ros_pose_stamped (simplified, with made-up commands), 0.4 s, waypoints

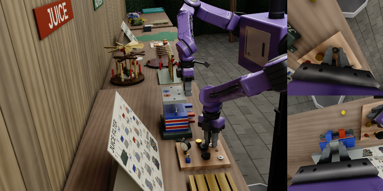R 430 -28 1032, 0 0 -100, 14 99 0, 26. L 393 174 880, 0 1 -100, -60 80 1, 21. Base. Camera 761 1123 1548, -10 -91 -40, -99 15 -8
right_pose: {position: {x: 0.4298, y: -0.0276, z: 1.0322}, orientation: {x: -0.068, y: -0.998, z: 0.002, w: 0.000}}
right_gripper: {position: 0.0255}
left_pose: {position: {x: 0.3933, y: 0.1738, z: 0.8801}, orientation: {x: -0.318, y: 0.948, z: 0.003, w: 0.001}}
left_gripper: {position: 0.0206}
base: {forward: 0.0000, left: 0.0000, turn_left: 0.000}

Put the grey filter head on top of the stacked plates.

right_pose: {position: {x: 0.4264, y: -0.0230, z: 1.0222}, orientation: {x: -0.067, y: -0.998, z: 0.000, w: -0.001}}
right_gripper: {position: 0.0000}
left_pose: {position: {x: 0.3930, y: 0.1732, z: 0.8796}, orientation: {x: -0.318, y: 0.948, z: 0.000, w: 0.000}}
left_gripper: {position: 0.0000}
